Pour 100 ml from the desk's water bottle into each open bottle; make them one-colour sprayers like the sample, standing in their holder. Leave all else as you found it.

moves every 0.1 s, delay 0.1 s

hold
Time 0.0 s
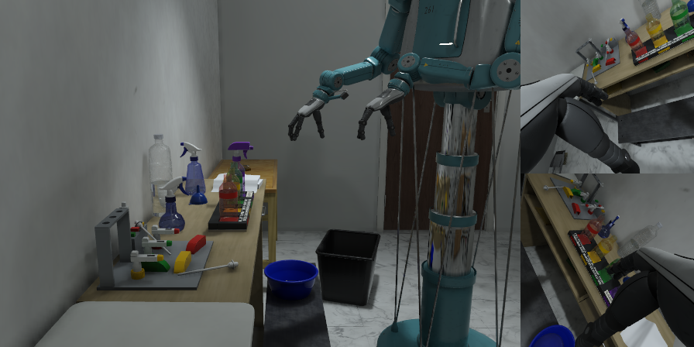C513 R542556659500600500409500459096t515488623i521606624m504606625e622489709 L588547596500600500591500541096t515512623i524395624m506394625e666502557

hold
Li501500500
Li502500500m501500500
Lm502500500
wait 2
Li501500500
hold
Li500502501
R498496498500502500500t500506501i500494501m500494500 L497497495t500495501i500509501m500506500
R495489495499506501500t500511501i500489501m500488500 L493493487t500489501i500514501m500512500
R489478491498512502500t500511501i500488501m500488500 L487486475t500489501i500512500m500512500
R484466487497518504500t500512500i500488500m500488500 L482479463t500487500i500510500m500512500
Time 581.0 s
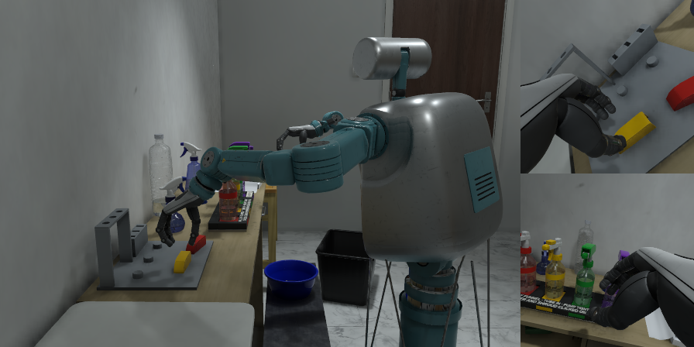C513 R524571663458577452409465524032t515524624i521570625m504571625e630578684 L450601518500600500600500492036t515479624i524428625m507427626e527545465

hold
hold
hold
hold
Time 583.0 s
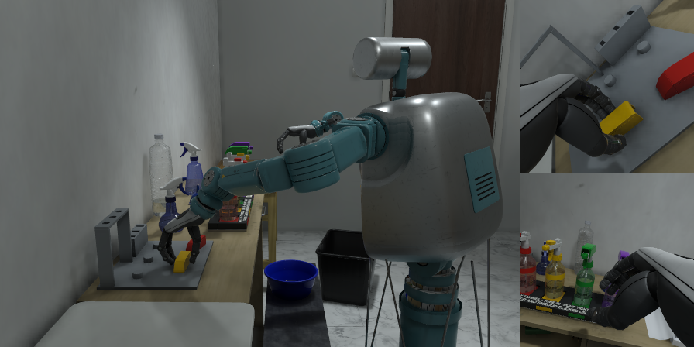C513 R524571663458577452409465524032t515524624i521570625m504571625e630578684 L450613518500600500600500493029t515476625i524431626m506431626e525545467

Lt500494500i500506500m500506500
Lt500494500i500506500m500506500
Lt500497500i500506500m500506500
Lt501493498i499503499m500503498
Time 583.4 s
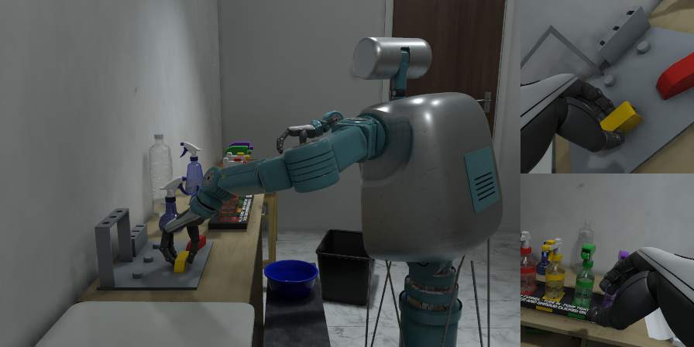C513 R524571663458577452409465524032t515524624i521570625m504571625e630578684 L449613518500600500600500492022t515473625i524436626m506436627e525545467

Lt502482494i498507497m500507496
Lt503471489i498511495m499511494
Lt503471489i498514495m499513494
Li498515495m499515494
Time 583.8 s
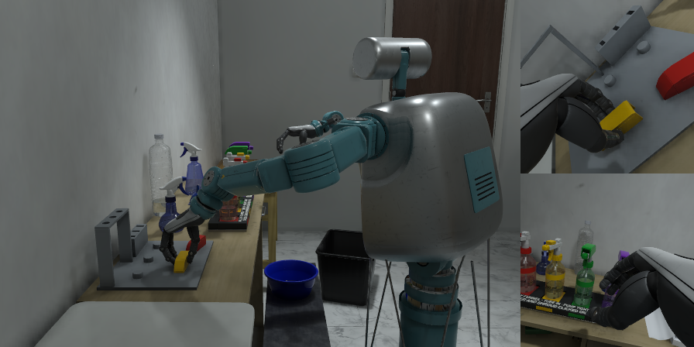C513 R524571663458577452409465524032t515524624i521570625m504571625e630578684 L450613518500600500600500493019t515470624i524436625m506436625e525545467

hold
hold
hold
hold
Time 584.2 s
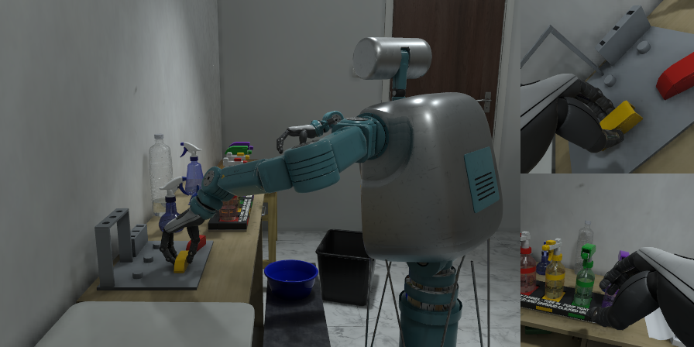C513 R524571663458577452409465524032t515524624i521570625m504571625e630578684 L450613518500600500600500493019t515471624i524437625m506437626e525545467

hold
hold
hold
hold
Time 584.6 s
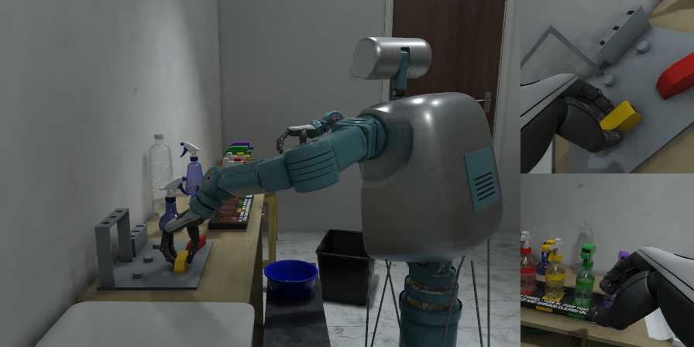C513 R524571663458577452409465524032t515524624i521570625m504571625e630578684 L450613518500600500600500493019t515471624i524437625m506437626e525545467

hold
hold
hold
hold
